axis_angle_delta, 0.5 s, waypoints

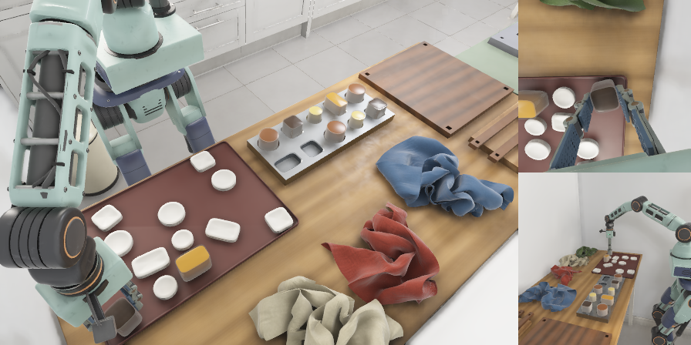R 590 -328 53, 0 0 -100, 21 -98 0, 44. Base. Camera 868 -256 669, -48 40 -78, 62 79 2

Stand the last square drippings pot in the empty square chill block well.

position: -0.4 2.2 3.8; gripper: 3.4
base: -0.1 0.0 0.0
